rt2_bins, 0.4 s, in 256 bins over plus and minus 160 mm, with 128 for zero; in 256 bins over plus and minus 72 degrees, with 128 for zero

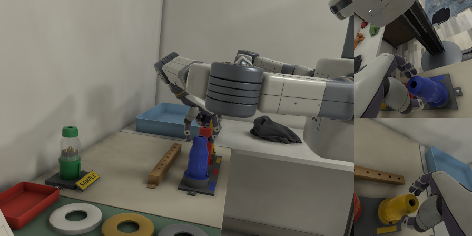R 447 -147 933, 0 0 -100, 89 -46 0, 50, tips 15 14 124, 24 80 125, 7 79 125, -10 41 63, -22 40 57. L 452 94 933, 0 0 -100, 95 32 0, 50, tips 16 -14 124, 23 -79 125, 6 -79 125, -10 -40 63, -21 -39 57. Camera 374 938 1171, 17 -96 -21, -98 -20 9

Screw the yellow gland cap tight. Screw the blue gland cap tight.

0 124 113 165 128 128 140 43 128 116 128 128 140 128 128 140 128 128 128 129 128 128 128 125 136 157 128 128 143 43 127 139 128 128 116 128 128 116 128 128 128 130 128 128 129
